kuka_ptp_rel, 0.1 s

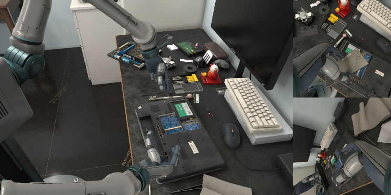R joints 110 4 44 70 55 -35 18, 595 204 145, -34 94 -2, 75 26 -61, 84, tips 15 -2 122, 23 97 121, 6 98 123, -9 31 78, -18 33 70. L joints 169 25 -31 108 3 -38 84, 492 444 140, 45 -56 -70, 3 -77 64, 50, tips 15 -12 123, 24 -76 123, 7 -79 123, -8 -29 64, -17 -31 57. Torso joints 676. Camera 736 -168 691, -34 65 -67, 89 46 -1

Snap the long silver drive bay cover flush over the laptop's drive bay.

R: PTP_REL {A1 -0.22, A2 -0.33, A3 -0.08, A4 -0.54, A5 -0.05, A6 -0.14, A7 0.25}
R: GRIP(84.1)
L: PTP_REL {A1 -0.09, A2 2.22, A3 1.08, A4 0.31, A5 7.73, A6 1.76, A7 -9.97}
L: GRIP(35.3)
